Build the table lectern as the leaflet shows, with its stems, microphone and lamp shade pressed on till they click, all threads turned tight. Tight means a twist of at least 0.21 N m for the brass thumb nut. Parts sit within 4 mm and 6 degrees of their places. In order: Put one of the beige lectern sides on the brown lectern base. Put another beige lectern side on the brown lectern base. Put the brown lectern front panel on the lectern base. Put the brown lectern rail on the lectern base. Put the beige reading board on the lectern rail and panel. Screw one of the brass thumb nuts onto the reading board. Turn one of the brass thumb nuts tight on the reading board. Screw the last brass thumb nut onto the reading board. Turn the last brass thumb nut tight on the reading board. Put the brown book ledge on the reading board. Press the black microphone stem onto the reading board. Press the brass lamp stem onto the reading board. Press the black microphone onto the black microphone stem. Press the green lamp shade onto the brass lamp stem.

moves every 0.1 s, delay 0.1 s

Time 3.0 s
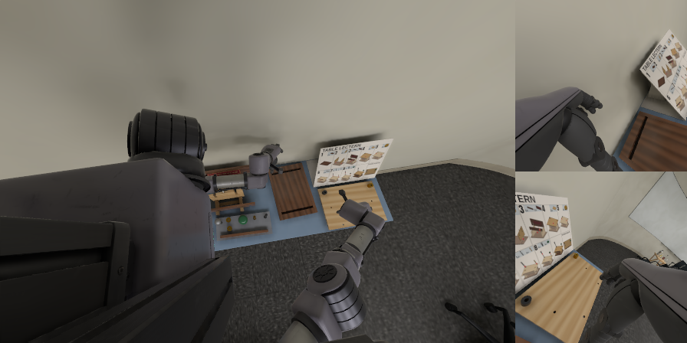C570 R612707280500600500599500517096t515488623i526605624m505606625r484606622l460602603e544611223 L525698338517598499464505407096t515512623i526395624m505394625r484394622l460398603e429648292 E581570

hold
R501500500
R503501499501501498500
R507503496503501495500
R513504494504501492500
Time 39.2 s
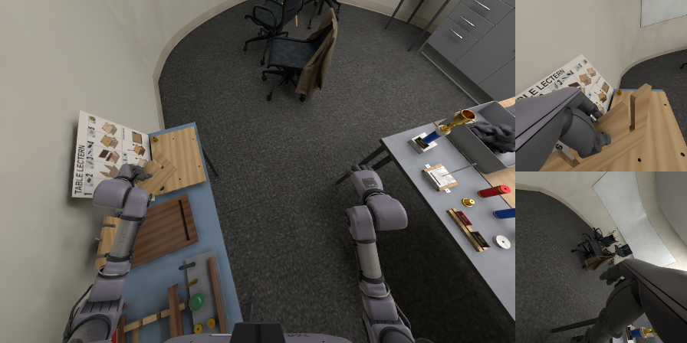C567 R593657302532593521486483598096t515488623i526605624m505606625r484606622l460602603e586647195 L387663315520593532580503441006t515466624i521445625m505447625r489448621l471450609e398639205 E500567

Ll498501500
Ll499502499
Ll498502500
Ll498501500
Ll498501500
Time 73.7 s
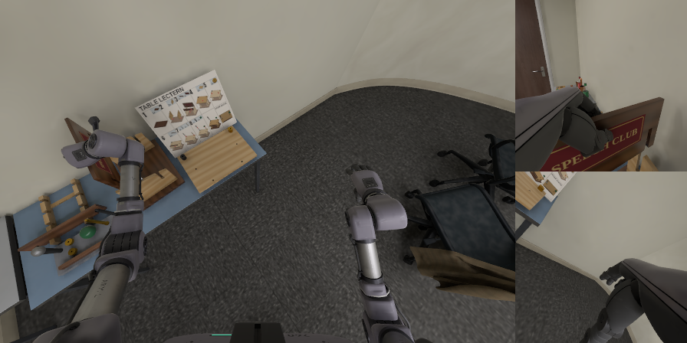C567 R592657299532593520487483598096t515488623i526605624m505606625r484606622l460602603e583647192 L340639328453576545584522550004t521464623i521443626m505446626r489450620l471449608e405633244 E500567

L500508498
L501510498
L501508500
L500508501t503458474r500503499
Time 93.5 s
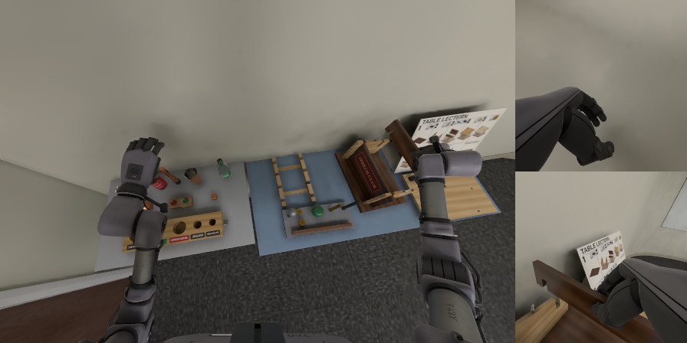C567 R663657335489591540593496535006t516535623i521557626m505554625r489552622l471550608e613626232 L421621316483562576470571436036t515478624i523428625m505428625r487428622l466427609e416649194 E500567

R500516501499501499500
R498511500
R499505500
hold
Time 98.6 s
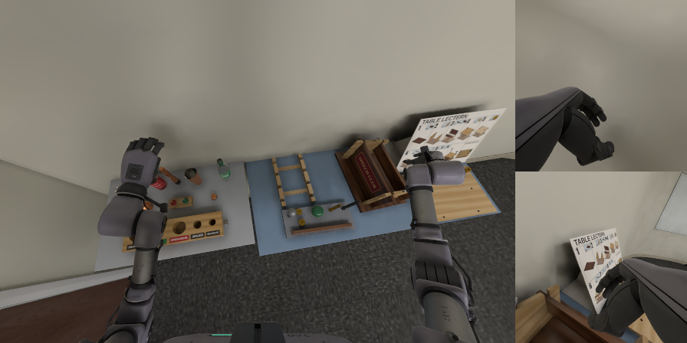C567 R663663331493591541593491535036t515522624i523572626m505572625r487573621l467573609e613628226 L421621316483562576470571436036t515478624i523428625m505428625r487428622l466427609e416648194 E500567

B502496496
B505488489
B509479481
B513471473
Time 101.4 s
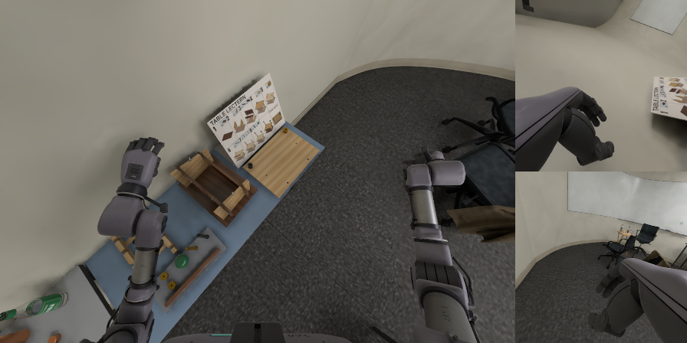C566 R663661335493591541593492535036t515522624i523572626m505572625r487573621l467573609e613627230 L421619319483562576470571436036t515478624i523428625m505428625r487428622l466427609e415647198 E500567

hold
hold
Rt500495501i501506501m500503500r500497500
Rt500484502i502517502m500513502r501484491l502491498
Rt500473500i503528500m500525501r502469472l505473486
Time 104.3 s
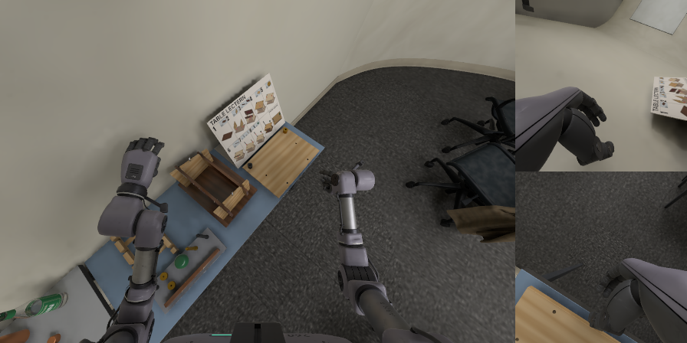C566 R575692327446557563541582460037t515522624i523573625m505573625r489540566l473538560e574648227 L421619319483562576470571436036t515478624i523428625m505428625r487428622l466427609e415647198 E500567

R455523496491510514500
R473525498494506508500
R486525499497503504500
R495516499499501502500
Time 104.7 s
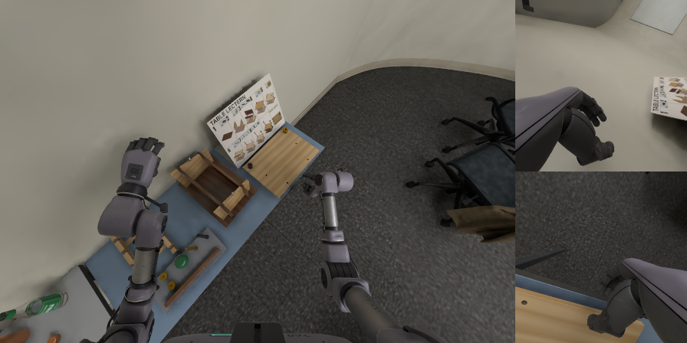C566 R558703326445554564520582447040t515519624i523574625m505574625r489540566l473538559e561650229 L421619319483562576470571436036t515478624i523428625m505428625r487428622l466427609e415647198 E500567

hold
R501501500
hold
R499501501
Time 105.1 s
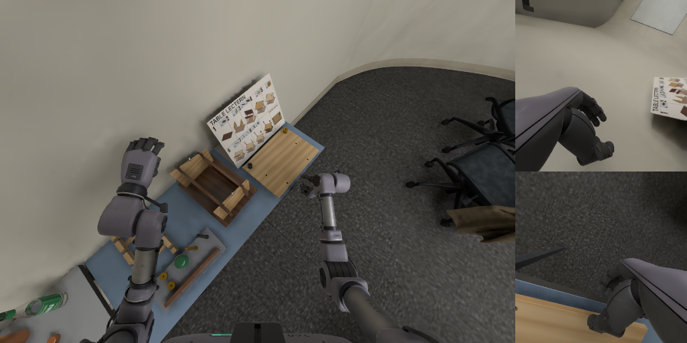C566 R558705326445554564519582447040t515519624i523574625m505574625r489540566l473538559e561650229 L421619319483562576470571436036t515478624i523428625m505428625r487428622l466427609e415647198 E500567

R494503507
R488505513502500501500
R487504516502501502500
R489502515502501502500
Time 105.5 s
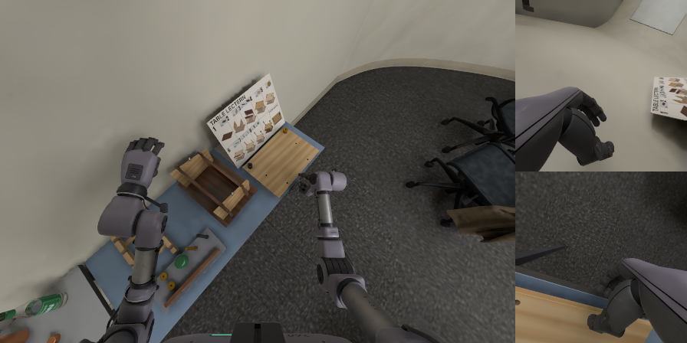C566 R554706330444553565518583448040t515519624i523574625m505574625r489540566l473538559e559649231 L421619319483562576470571436036t515478624i523428625m505428625r487428622l466427609e415647198 E500567

R491500513502500501500
R492500512502500501500
R492500511
R493499511501501501500
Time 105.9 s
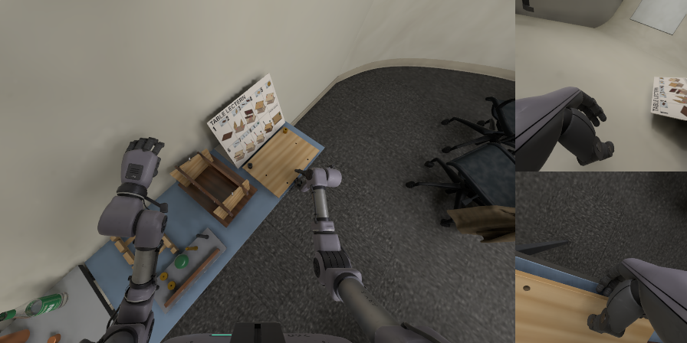C566 R551706335444550566516585450040t515519624i523574625m505574625r489540566l473538559e556648236 L421619319483562576470571436036t515478624i523428625m505428625r487428622l466427609e415647198 E500567

R492500511502501501500
R493500510502500501500
R495500507502500502500
R496500506503501502500m500501501
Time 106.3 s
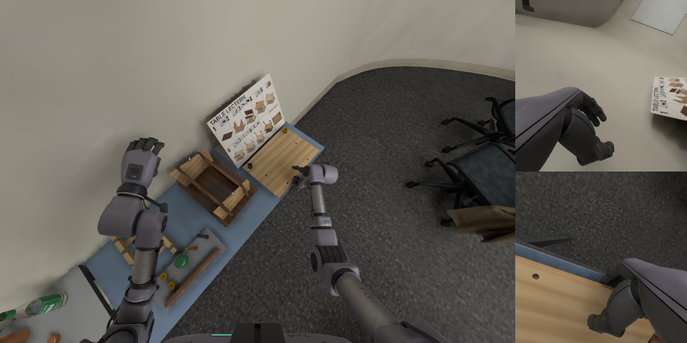C566 R547706340443547567514586452040t515519624i523574625m505574625r489540566l473538559e554646240 L421619319483562576470571436036t515478624i523428625m505428625r487428622l466427609e415647198 E500567

hold
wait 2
Rm500501500
R501501499500500500500
R508502488497500498500
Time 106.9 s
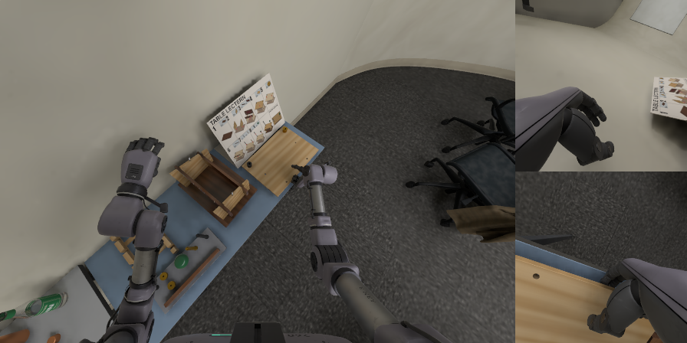C566 R547706341443546569513587453040t515519624i523574625m505574626r489540566l473538559e554646240 L421619319483562576470571436036t515478624i523428625m505428625r487428622l466427609e415647198 E500567

R515502478495500496500m500502500
R509502485
R499502501500500500500
R492500512
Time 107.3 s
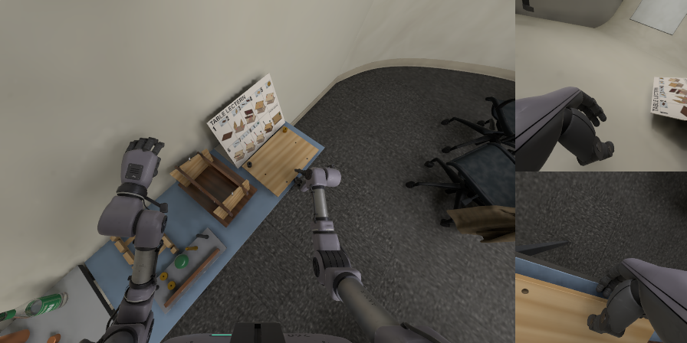C566 R551707335445551566516584449040t515519624i523574625m505575625r489540566l473538559e556648236 L421619319483562576470570436036t515478624i523428625m505428625r487428622l466427609e415647198 E500567

R489499515502500501500m500500501
R486500518503500502500
R484500520505501503500m500498501
R483501521507502504500m500497501
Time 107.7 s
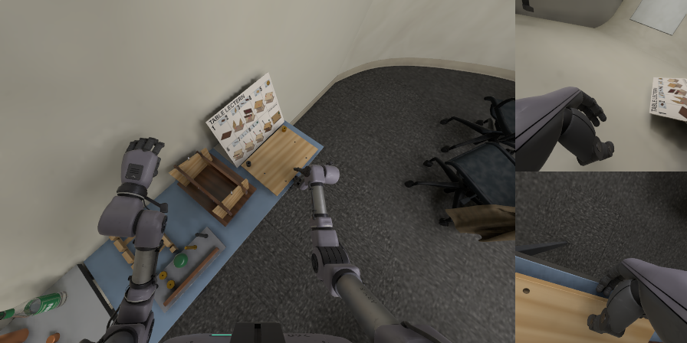C567 R555707333445552565517583447041t515519624i523574625m505577625r489540566l473538559e559647237 L426620316483563576470570435036t515478624i523428625m505428625r487428622l466427609e420647195 E500567

R484503517507502504500
hold
hold
hold
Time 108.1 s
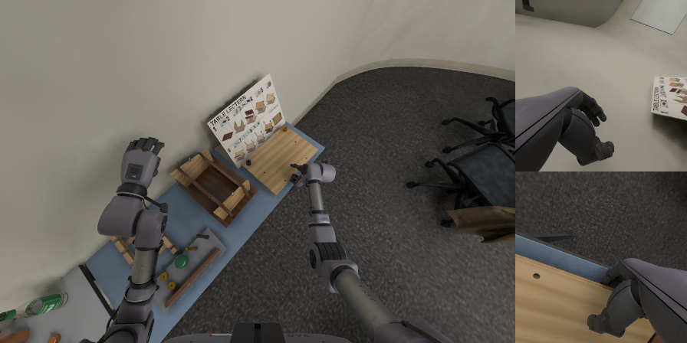C566 R546706342444546569513587453039t515519624i523574625m505571625r489540566l473538559e553645242 L421619319483562576470570436036t515478624i523428625m505428625r487428622l466427609e415647198 E500567

Rm500504501
R502501497500500500500m500504501
R507502487497500498500m500505501
R512503478495501496500
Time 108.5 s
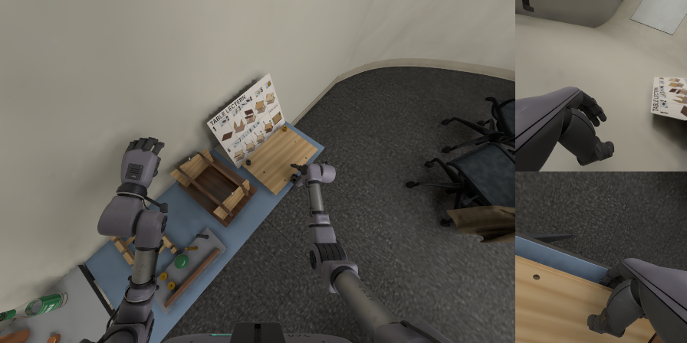C566 R546706342444545569513587453039t515519624i523574625m505571625r489540566l473538559e553645242 L421619319483562576470571436036t515478624i523428625m505428625r487428622l466427609e415647198 E500567

R507503486m500506500
R498503501499501500500
R494501509501500501500m500508501
R492501510m500509501
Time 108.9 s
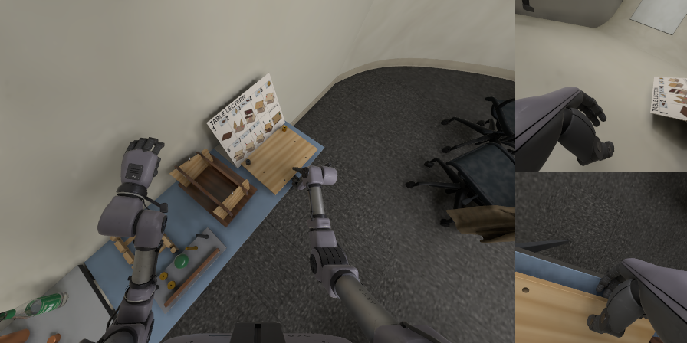C566 R548707338446550568515585449038t515519624i523574625m505570624r489540566l473538559e553646239 L421619319483562576470571436036t515478624i523428625m505428625r487428622l466427609e415647198 E500567

R492502509502501501500
R493502509502501501500m500509502
R494503507503501502500m500509502
R495502506503501502500
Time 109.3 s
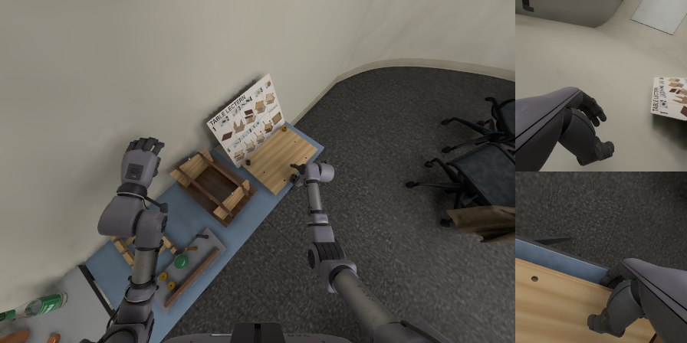C566 R545706343446548569513586451039t515519624i523574625m505572625r489540566l473538559e552645243 L421619319483562576470571436036t515478624i523428625m505428625r487428622l466427609e415647198 E500567

R496503504m500510502
hold
hold
Rm500511502
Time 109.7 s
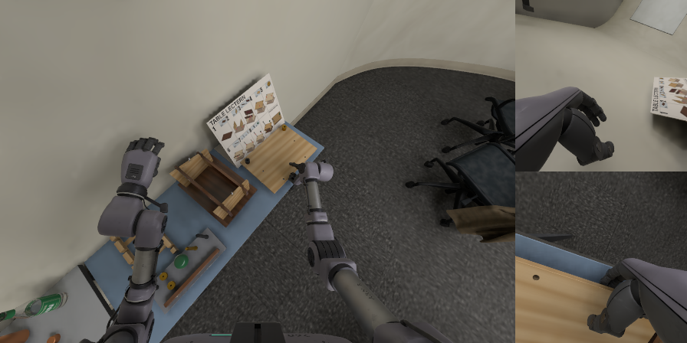C566 R544706344445546570512587452039t515519624i523574625m505572625r489540566l473538559e552645244 L421619319483562576470571436036t515478624i523428625m505428625r487428622l466427609e415647198 E500567

R499503498501500500500
R506504487498500498500
R513505477495500497500
R510506482m500511501
R501505497500500499500
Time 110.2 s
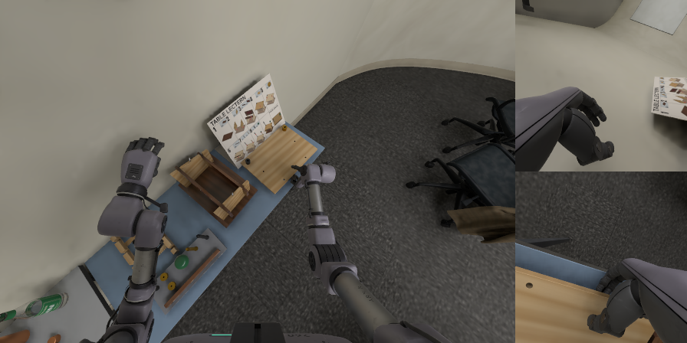C566 R547707339447550568514585449039t515519624i523574625m505572625r489540566l473538559e553646241 L421619319483562576470571436036t515478624i523428625m505428625r487428622l466427609e415647198 E500567

R494504507
R492503510502500501500m500514502
R491504510
R492504509503500501500m500513502
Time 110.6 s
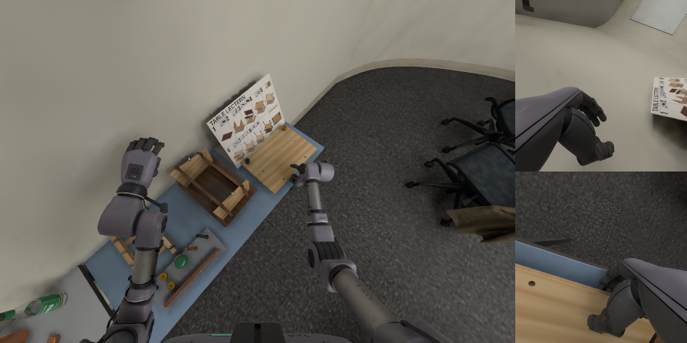C566 R545706342446549568514585449039t515519624i523574625m505573625r489540566l473538559e552645243 L421619319483562576470571436036t515478624i523428625m505428625r487428622l466427609e415647198 E500567

R493504507504501502500m500513502
R495505505504501502500m500513502
R496505503
hold
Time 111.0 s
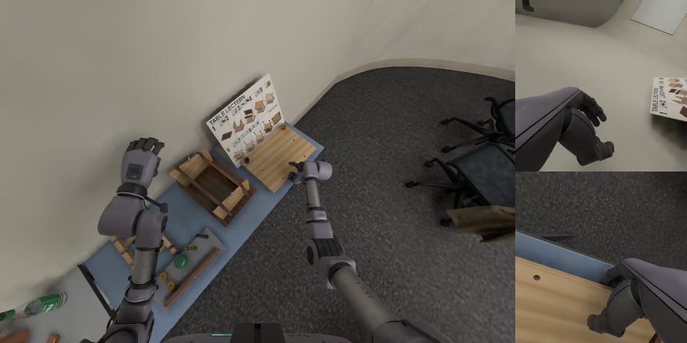C566 R544706345446547570512587452040t515519624i523574625m505573625r489540566l473538559e551644245 L421619319483562576470571436036t515478624i523428625m505428625r487428622l466427609e415647198 E500567

Rm500514502
hold
R496504500503501500500t500502500i500499500m500505501
R497501498508501497500t500505500i500495500m500497500
R497497496513501493500t500505500m500496500
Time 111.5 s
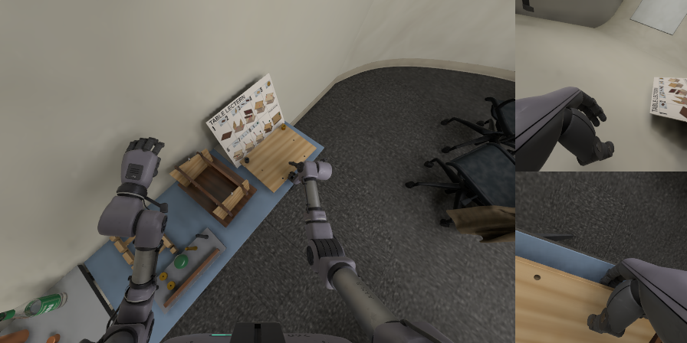C566 R544706345447545572514588455037t515521624i523573625m505573625r489540566l473538559e550645243 L421619319483562576470571436036t515478624i523428625m505428625r487428622l466427609e415647198 E500567

R498493495514501493500t500505500i500496500m500495500
R499490496513501496500t500504500i500501500m500500499
R502489497512500500500t500504500i500499500m500500499
R502491496511500503500t500504500i500499500
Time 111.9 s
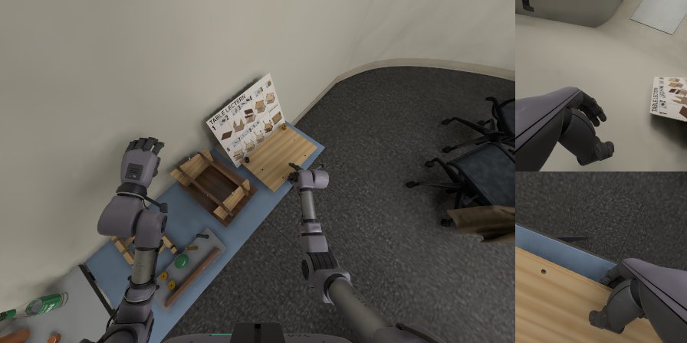C567 R548703341450534580519594471032t515527624i523573626m505573626r489540566l473538559e552649230 L426619316483562576470571436036t515478624i523428625m505428625r487428622l466427609e420647195 E500567

R503492496511500505500t500504500i500499500
R503492496512500505500t500504500m500499500
R503492497513499505500t500504500
R503494496512499506500t500504500
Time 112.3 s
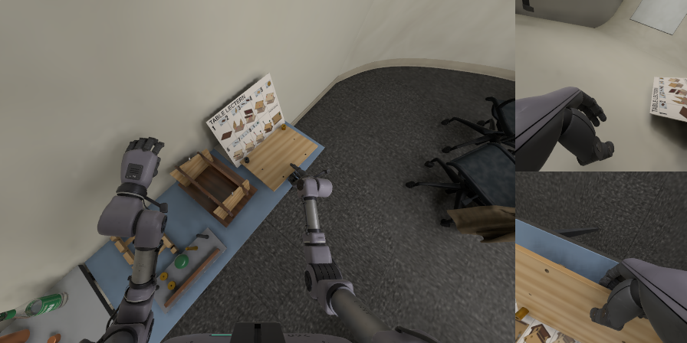C566 R544699343448519583513598486029t515531624i523574626m505574626r489540566l473538559e549650227 L421619319483562576470571436036t515478624i523428625m505428625r487428622l466427609e415647198 E500567

R502496497512499507500t500504500
R502496497513499507500t500504500m500498499
R502498497513499507500t500504500
R502499498512499507500t500504500
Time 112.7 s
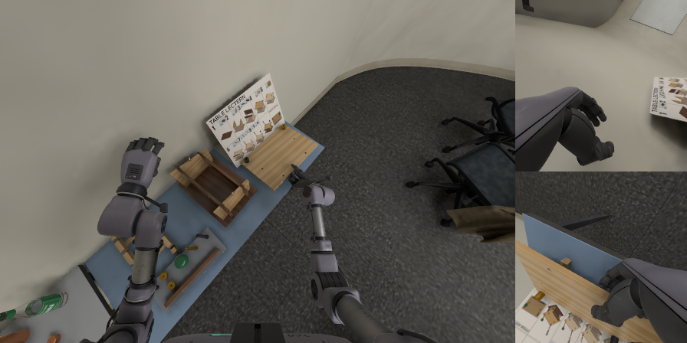C566 R544696341446495584502600507024t515536624i523575626m505575626r489540566l473538559e555652220 L421619319483562576470570436036t515478624i523428625m505428625r487428622l466427609e415647198 E500567

R502501498509499506500t500504500m500498499
R501501499507499505500t500504500m500499500
R501501499505500503500t500504500
R501500499503500501500t500504500m500499500
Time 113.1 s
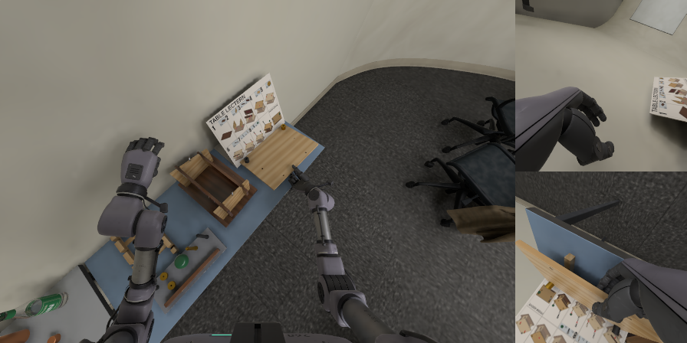C566 R545696341446483583495598517020t516540625i523575626m505575626r489540566l473538559e558652219 L421619319483562576470570436036t515478624i523428625m505428625r487428622l466427609e415647198 E500567

Rt500504498i500494499m500496499
Rt502517491i499486497m500488496r500500498l500500498
Rt504531481i498478494m500480493r500500497
Rt506537474i498474491m500477490r500500497l500500497
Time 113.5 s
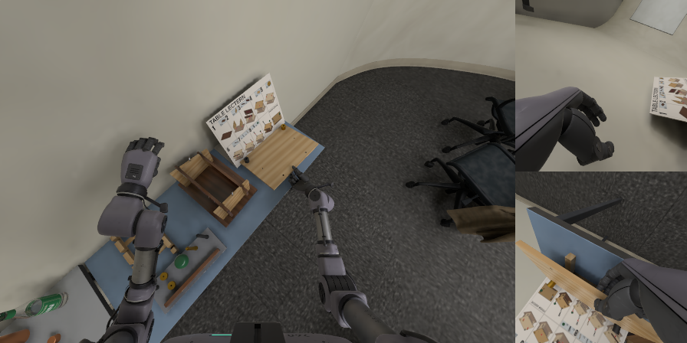C566 R545696340446481582495598519011t516547622i523572625m505572625r489540565l473538559e559652219 L421619319483562576470571436036t515478624i523428625m505428625r487428622l466427609e415647198 E500567

Rt506535475m500478491r500500497
Rr500500497l500500498
R500498501501500501500r500500497l500500498
Rt507534476r500500497l500500498
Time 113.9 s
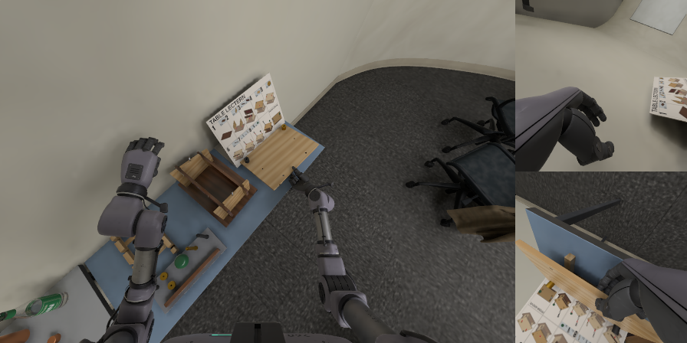C566 R545696340446482582495598518009t515548621i523571625m505572624r489540561l473538556e559652219 L421619319483562576470570436036t515478624i523428625m505428625r487428622l466427609e415647198 E500567

R501498500500500500500r500501497l500500498
R503498497498501498500
R504497495495500497500r500501498l500501498
R505498494492499496500
